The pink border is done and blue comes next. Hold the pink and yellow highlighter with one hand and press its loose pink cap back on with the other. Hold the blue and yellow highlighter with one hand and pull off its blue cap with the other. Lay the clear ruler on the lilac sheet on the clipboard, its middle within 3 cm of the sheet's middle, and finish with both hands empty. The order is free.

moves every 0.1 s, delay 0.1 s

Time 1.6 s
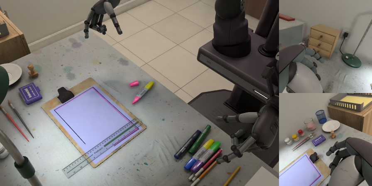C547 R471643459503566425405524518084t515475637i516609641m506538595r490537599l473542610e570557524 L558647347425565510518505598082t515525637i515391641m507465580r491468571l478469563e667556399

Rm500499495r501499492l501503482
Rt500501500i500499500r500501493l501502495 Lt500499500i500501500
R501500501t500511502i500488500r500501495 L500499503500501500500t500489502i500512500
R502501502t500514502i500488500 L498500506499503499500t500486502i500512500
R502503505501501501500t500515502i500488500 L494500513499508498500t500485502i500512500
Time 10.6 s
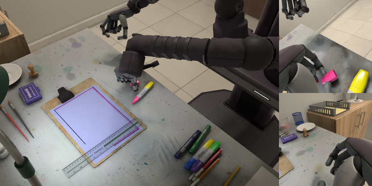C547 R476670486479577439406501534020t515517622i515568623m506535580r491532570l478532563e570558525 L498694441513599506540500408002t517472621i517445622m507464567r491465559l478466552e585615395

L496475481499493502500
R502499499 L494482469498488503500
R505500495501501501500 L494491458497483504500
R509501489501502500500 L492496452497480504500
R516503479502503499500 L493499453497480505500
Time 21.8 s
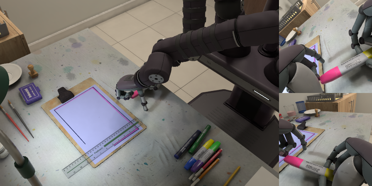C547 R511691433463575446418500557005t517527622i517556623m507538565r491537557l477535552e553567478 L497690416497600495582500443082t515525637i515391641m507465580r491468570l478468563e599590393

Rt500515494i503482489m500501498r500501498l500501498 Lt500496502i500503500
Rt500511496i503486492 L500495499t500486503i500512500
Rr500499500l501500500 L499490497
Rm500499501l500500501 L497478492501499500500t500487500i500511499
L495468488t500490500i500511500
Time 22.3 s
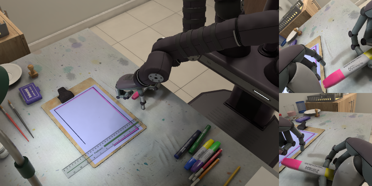C547 R511691433463575446418500557006t517526622i519556624m507539564r491537556l477536551e553567478 L497688415497600495582500443063t515512640i515402641m507465580r491468570l478468563e600590393

L498465486504495499500t500491500i500512500
L505471486508491497500t500489500i500512500
R501500500501500500500 L513479485512487496500t500489500i500512500
R502501499502500499500 L517484485514485496500t500489500i500512500
R503503497506499496500 L519487486515484496500t500492500i500512500
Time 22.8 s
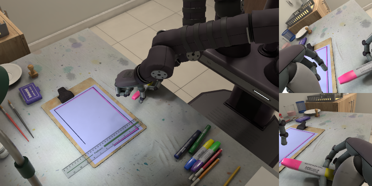C547 R511691433463576446418500557006t517526622i519556624m507538565r491536556l477536551e553567478 L498676410500600506588503453037t515495640i515421641m507465580r491468570l478468563e604587389

R503505495509498494500 L520487486515483495500t500494500i500512500
R503506495510497493500 L521487486516483495500i500512500
R503507495508497494500t502512495m500500501r500500501 L521488486516484495500t500496500i500512500
R502508497505498496500 L521488486516484495500t500494500i500505500
R501508499 L520489486515484495500t500492500i500506500
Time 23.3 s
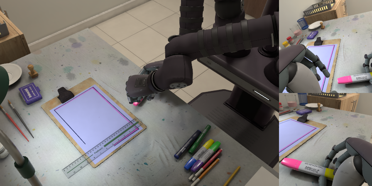C547 R512695432471585455416500554006t517526622i519556624m507538565r491536557l477536551e553567478 L508670404502595532598504481017t515485640i515441641m507465580r491468570l478468563e616582382

R501507500501500499500 L520489486514483496500t500489500
R501504501 L520490487514483496500t500497499i500504499
R501504501t501514495i501483490 L520492488511482497500t501484496i502517493m500500498r500500498l500500498
Rt501517494i501480488 L518496488508481498500t500498499i500502499m499500500r500501500l500501500
Rt502520493i502478486 L513498492504485500500t500485497i501512495m500500498r500500498l500500499
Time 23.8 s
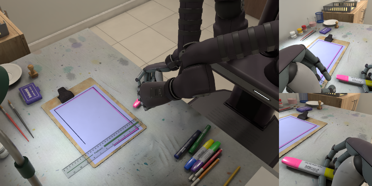C547 R512696432472585456416500554006t519526621i520556623m507538566r491537557l477536551e553568477 L515666400497587548600501505000t516470638i517453637m507465579r491468569l478468562e624579379

Rt501523491i502475483 Lt499504502i498490504m500500501r500500501l500500501e503488513
Rt502525489i504474482 L502500499500497500500t499503502i499492503m500500501e494491517
Rt502527488 Le490492520
Ri506474483 Le490493519
Le490494518
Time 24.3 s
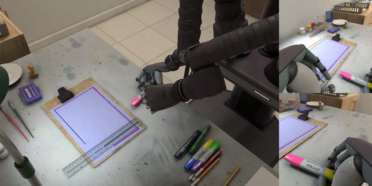C547 R512696431471585456416500554005t518526621i517555622m507538566r491537557l477536551e553568476 L517666398492586550599500516002t515472640i515445640m507465580r491468570l478468563e625572386

Le490494519
Le489495519
Le489495520
Le489496521
Le488497522
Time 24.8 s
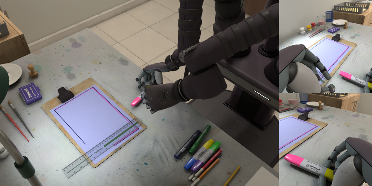C547 R512696431471585456416499554005t518526621i517555622m507538566r491537557l477536551e553568476 L517666398492586550599500516002t515472640i515445641m507465580r491468570l478468563e621570393

Le487498523
Rt501518493i504482490 L502499499500498500500e491496522
Rt500504499i501495498 L507499496500491500500e501492516
Rt500498500i500501500 L512500493500484501500e512488511
Rt500496500i500503500 L516501491500479501500
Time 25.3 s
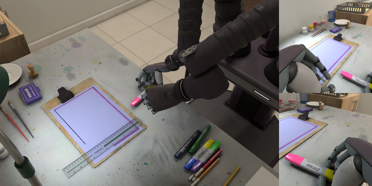C547 R512696431472585456416500554006t519526622i517556622m507538566r491537557l477536551e553568476 L518666397489586549598500522002t515472640i515445641m507465580r491468570l478468563e618568402

R502503503t498493500i499507501m500499501r500499501l500499501 L516502490500477501500
R502499502t496489502i498513502m500499506r500498506l501498505 L516502490500477501500
R501492502t495489501i497514502m500497509r500496508 L516502490500477501500
R501481501t495491500i498512502m500498509r500497508l500498505 L516502491500477501500
R501472501500499501500t496496499i499502500m500499507r500499506l500498505 L516502491500477501500
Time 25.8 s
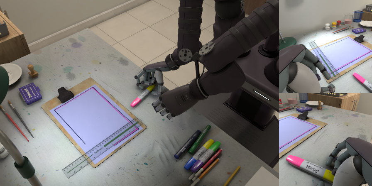C547 R512694432472586456416500554026t515512622i515571623m507535574r491532565l477534557e554567479 L525667392469586541582502557002t515472640i515445641m507465580r491468570l478468563e627562406

R500468500499497501500t500503500i500497500m500500505r500500504l500498505 L516502491500477501500
R498470499499493501500t502505500r500500503l501499504 L515502491501477501500
R494475498498488500500i500497500 L515503491501477501500
R492480498497483501500i500499500 L515502492500477501500
R491484498497481501500 L515502492500477500500
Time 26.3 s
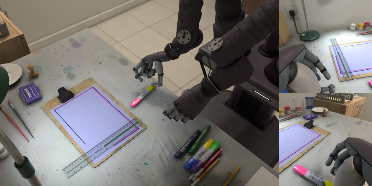C547 R511683431476585452411500546020t515516622i515568623m507535579r491532570l478532562e558561490 L530668387456585530560502580002t515472640i515445641m507465580r491468570l478468563e631559410

R491485498496480501500 L514502492500477500500
R491484497496480501500 L514503492500477500500
R491484498496480501500t499500500 L514503491500477501500
R491485497497480501500 L515503491500477501500
R491485497497481501500 L515503492500477501500
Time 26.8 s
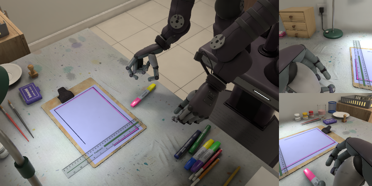C547 R508676429491582443401501517020t515516622i515568623m507535579r491532570l478532562e561559503 L535669383448584513528503596002t515472640i515445641m507465580r491468570l478468563e631557418

R491485497497481501500 L514502492500477501500
R492486498497483501500 L514502492500477501500
R494490499498487501500 L514502491501477501500
R497493499498492501500 L513502492501477501500
L513502491500477501500
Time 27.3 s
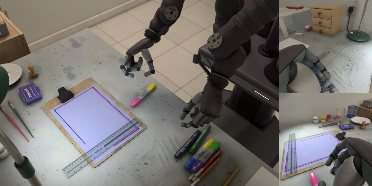C547 R505671428505579439400500491020t515516622i515568623m507535579r491532570l478532562e563558509 L541670378445583494493502600002t515472640i515445641m507465580r491468570l478468563e629558421

L513502492500477501500
R501499500500500500500 L513502492500477501500
L513502492501477500500
L512502491501477501500
L512502491501477501500
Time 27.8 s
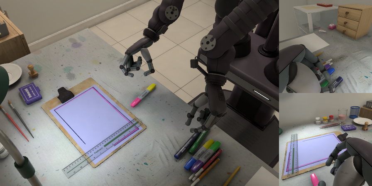C547 R504670428506579439401500489020t515516622i515568623m507535579r491532570l478532562e563558510 L547671373449583476458501591002t515472640i515445641m507465580r491468570l478468563e624560423

L512503491500477501500
L513505491500479500500e484508505
L513511490500482500500
L512518490500487501500
L512526489500492501500
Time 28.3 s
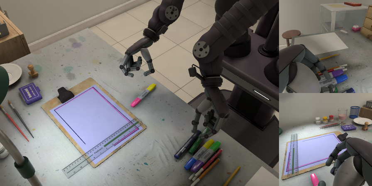C547 R504670428506579439401500489020t515516622i515568623m507535579r491532570l478532562e563558510 L552674368458582461432501573002t515472640i515445641m507465580r491468570l478468563e618563425

L511530490
L509525492
L506516495
L504507498
hold
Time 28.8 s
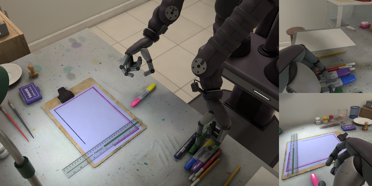C547 R504670428506579439401500489020t515516622i515568623m507535579r491532570l478532562e563558510 L556685364460582459429500570002t515472640i515445641m507465580r491468570l478468563e610568424

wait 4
R501499499
hold
hold
hold
L501502500
L501504499
L501508499
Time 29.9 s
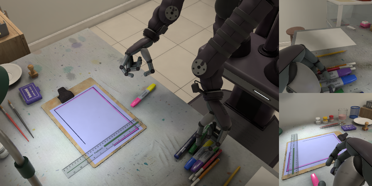C547 R504670428506579439401500489020t515516622i515568623m507535579r491532570l478532562e563558510 L556685365460582459429500570002t515472640i515445641m507465580r491468570l478468563e610568424

L501509499
L502509499
L502507499
L502505499
L502504499
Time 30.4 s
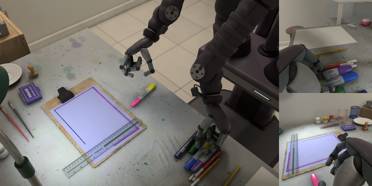C547 R504670428506579439401500489020t515516622i515568623m507535579r491532570l478532562e563558510 L556689364460582459429500570002t515472640i515445640m506465580r491468570l478468563e607570424

L502504499
L502504499t500502499i499497500
L502504499501500500500t500502500
L502504499t500503500i499494501
Li498492502
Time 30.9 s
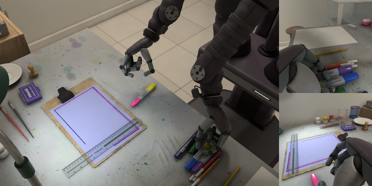C547 R504670428506579439401500489020t515516622i515568623m507535579r491532570l478532562e563558510 L557689363460582459428500570003t515474640i516446639m506465580r491468570l478468563e606571424

L501504500t500503500i498489503
L501505501t500503500i498488503
L501506501i498487503
L500507501i498486503
L500508501t500501500
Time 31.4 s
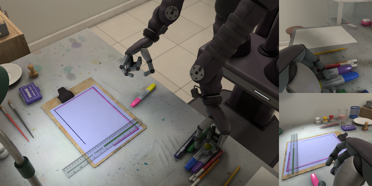C547 R504670428506579439401500489020t515516622i515568623m507535579r491532570l478532562e563558510 L556690364460582458428501570008t515477639i516443639m506465580r491468570l478468563e606571424

L500509501i497486504
L501510501i497486504
L501511501t499502500
Lt499496500i498489503
Li499494502
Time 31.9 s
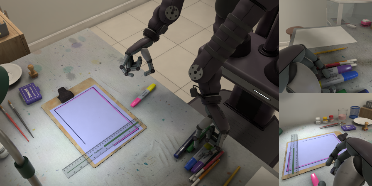C547 R504670428506579439401500489020t515516622i515568623m507535579r491532570l478532562e562558510 L556690364460581458428501570008t516476639i516440639m506465580r491468570l478468563e606572425

R501499499 Li499495502
Lt500497500i498494502
Lt500497500
L501509500t500497501
Lt500497500i498493503
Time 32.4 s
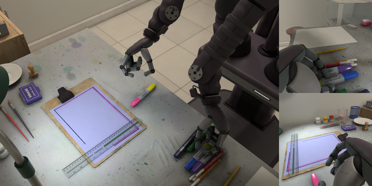C547 R504670428506579439401500489020t515516622i515568623m507535579r491532570l478532562e563558510 L556690364461581458428502570002t515470639i517441637m506465580r491468570l478468563e605572425

Lt500496500
Lt500495500
hold
Lt500498499i498497502
Lt500495498i498500502m500500498r500499498l500500498
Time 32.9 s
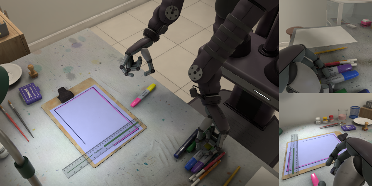C547 R504670428506579439401500489020t515516622i515568623m507535579r491532570l478532562e563558510 L556690364460581458428501570000t515466640i517440638m506465580r491468570l478468563e605572425

Lm500500496r500499497l500500497
Lm500500496r500500496
Li499499501m500500497r500500497l500499498
Lm500500498l500499498
hold
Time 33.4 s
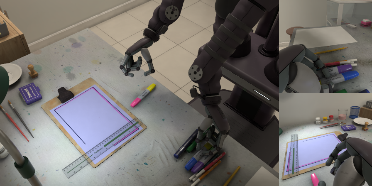C547 R504670428506579439401500489020t515516622i515568623m507535579r491532570l478532562e563558510 L556690364460582458428501570000t515466639i517440638m506465575r491467566l478468559e605572425

hold
L502505498
L503502497
L504500497e502498500
L503499497e502498500
L502499499
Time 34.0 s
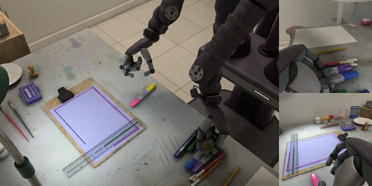C547 R504670428506579439401500489020t515516622i515568623m507535579r491532570l478532562e563558510 L556690364460582459429501570000t516466639i517441638m506465574r491467565l478467558e606571425

L501499500
L500500502t500496499i500501500m500500499
L499500502
L498500503
L498501503
